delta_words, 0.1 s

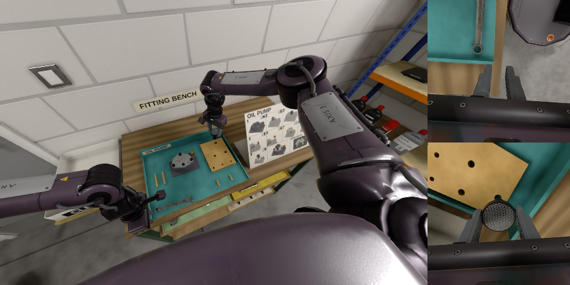R 6 561 499, 0 100 0, -82 0 58, 48. L -239 592 99, 0 100 0, 37 0 -93, 20. Base. Camera 1489, 0 79 61, 100 0 0

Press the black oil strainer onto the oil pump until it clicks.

R left 27 up 27 near 29 ccw 9 close 10 L right 0 B500500500
